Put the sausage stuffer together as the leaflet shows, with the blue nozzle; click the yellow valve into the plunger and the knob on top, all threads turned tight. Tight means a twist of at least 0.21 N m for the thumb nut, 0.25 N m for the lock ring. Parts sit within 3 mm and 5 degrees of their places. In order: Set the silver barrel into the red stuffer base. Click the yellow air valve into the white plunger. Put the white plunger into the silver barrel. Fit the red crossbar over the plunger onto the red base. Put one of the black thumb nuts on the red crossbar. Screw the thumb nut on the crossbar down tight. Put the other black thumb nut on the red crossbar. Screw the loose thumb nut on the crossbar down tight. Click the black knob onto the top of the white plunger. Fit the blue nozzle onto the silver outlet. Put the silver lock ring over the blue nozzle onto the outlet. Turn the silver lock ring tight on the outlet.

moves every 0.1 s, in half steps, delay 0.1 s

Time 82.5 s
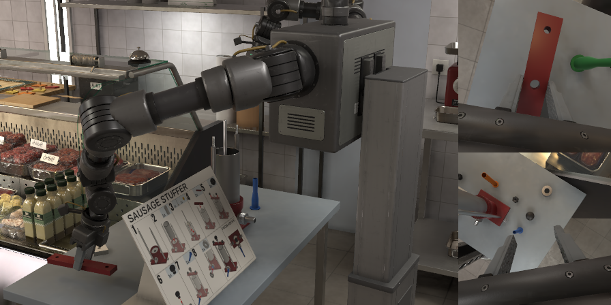C517 R515608799464593489470500595060e600544795 L403694634469594512536500593035e435583583

L546404538500526500500
L548390541500528500500
L552386542500530500500
L554384544500532500500e493422501
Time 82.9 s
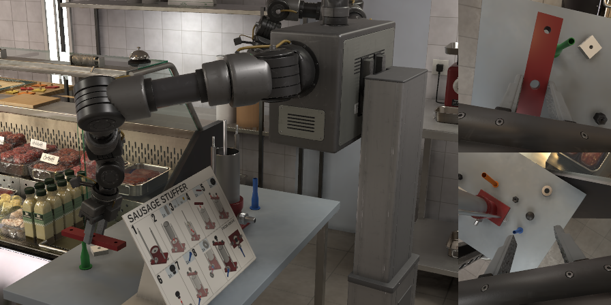C517 R515608799464593489470500595060e600544795 L410678640471594516550501586035e433571580

L554386544500532500500
L554384544502530499500
L555386543500530500500
L554384544500532500500
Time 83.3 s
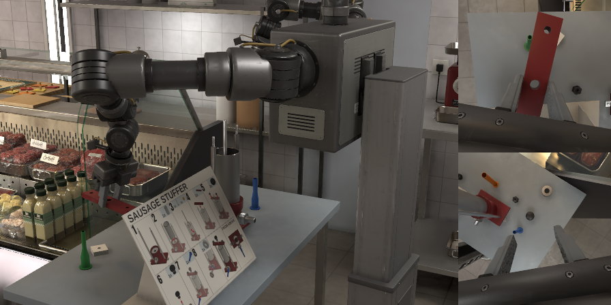C517 R515608799464593489470500595060e600544795 L422653650475594523569500572035e432557581

L554384544499532498500e508420522
L554382544499530498500e510418522
L555384543500530500500e516418526
L556382544500532500500e518420522
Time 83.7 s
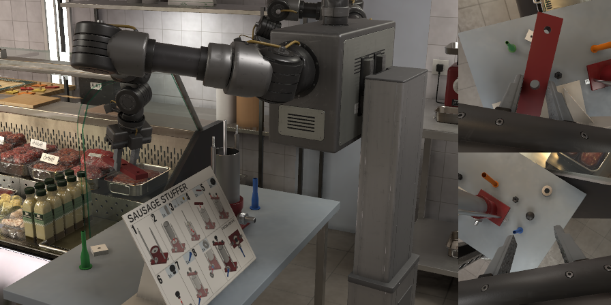C517 R515608799464593489470500595060e600544795 L432631658481594527583500556035e433542584

L555384543500532500500e522422521
L556382544502532499500e525422518
L556384544502532499500e528424519
L558388546500532500500e530428525
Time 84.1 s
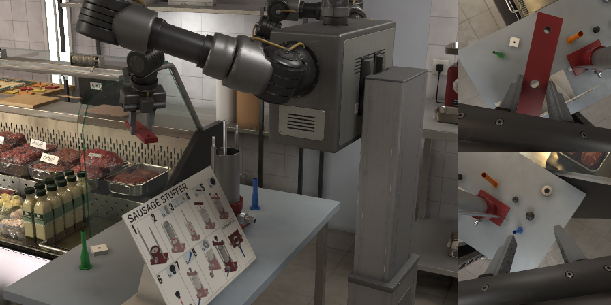C517 R515608799464593489470500595060e600544795 L443609666487594531593501538035e437526588

L558398546500530500500e530436530
L564418551500530500500e529446539
L571444556502530499500e525460550
L579478562500532500500e517478566
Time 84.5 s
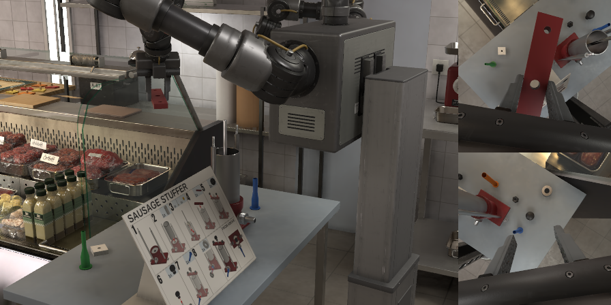C517 R515608799464593489470500595060e600544795 L454589675494594533599501517035e443513594

L584506566500532500500e514492581
L592528572500532500500e513506595
L596542574502530499500e516516603
L599546574502530499500e520522607
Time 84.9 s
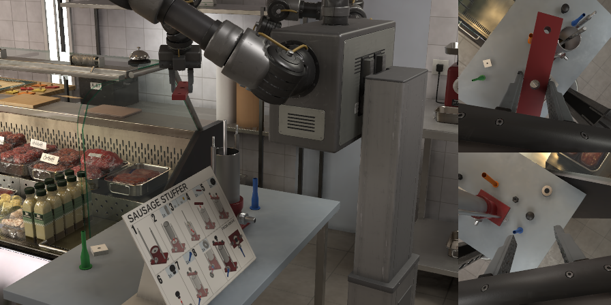C517 R515608799464593489470500595060e600544795 L471589688501594533600501496035e446511610

L599548574502530499500e527524609
L598546573500530500500e534528609
L595548573500530500500e540532607
L591550568502528499500e544534598
